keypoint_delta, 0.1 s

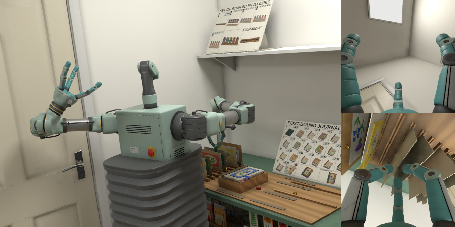R 194 588 2175, -9 98 16, -81 2 -59, 22, tips 0 -20 147, 16 9 146, -16 9 146. L -361 76 1567, 64 -75 16, 77 64 -8, 142, tips 0 82 147, 71 -41 147, -71 -41 147. Base. Camera 756, -2 17 98, 99 11 0

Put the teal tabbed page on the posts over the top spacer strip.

R499505501496501498503501503t500503500i499499500m501499500 L500500500 B500500500
